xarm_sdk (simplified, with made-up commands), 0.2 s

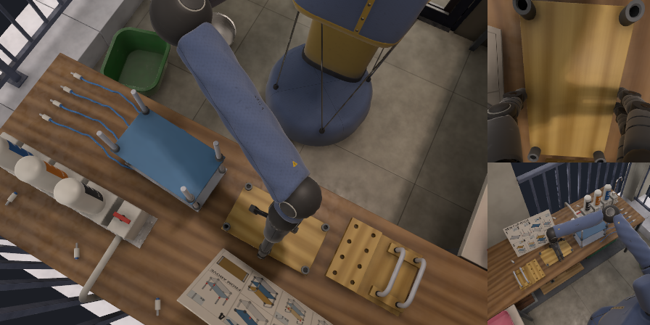R 837 106 30, 1 0 -100, -100 1 -1, 152, tips 0 -85 178, 15 93 176, -15 93 176. Base. Camera 984 83 1112, -25 -14 -96, -47 88 0
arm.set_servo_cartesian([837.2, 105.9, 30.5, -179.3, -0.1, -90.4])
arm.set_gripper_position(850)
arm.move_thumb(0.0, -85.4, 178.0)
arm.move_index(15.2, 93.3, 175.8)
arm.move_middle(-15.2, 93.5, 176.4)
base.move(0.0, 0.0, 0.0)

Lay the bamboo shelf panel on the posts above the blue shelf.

arm.set_servo_cartesian([835.2, 105.2, 61.9, -179.4, 0.0, -90.4])
arm.set_gripper_position(789)
arm.move_thumb(0.0, -62.7, 182.9)
arm.move_index(15.2, 79.0, 180.8)
arm.move_middle(-15.2, 75.1, 182.6)
base.move(0.2, 0.0, 0.0)
